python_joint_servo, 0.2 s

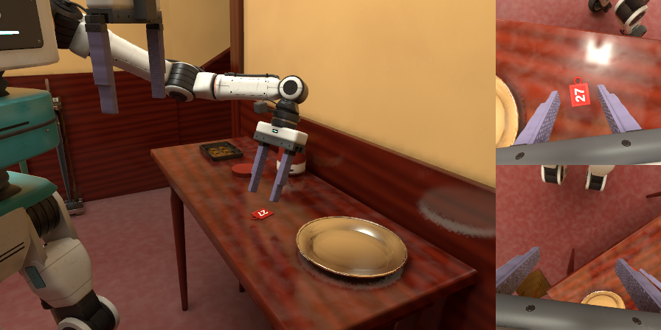R joints 105 2 -80 90 -75 100 -90, 367 64 332, 0 0 -100, 0 100 0, 128. L joints 52 36 -38 54 71 -101 67, 516 330 61, -18 -33 -93, -89 47 0, 64. Torso joints 368. Camera 751 -464 448, -31 88 -36, 94 33 0
right.servo_j([1.824, 0.029, -1.401, 1.563, -1.315, 1.744, -1.564])
right.gripper.move(0.128)
left.servo_j([0.903, 0.636, -0.663, 0.943, 1.237, -1.754, 1.177])
left.gripper.move(0.064)
torso.move(0.368)

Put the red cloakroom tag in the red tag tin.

left.servo_j([0.886, 0.621, -0.667, 0.914, 1.225, -1.720, 1.155])
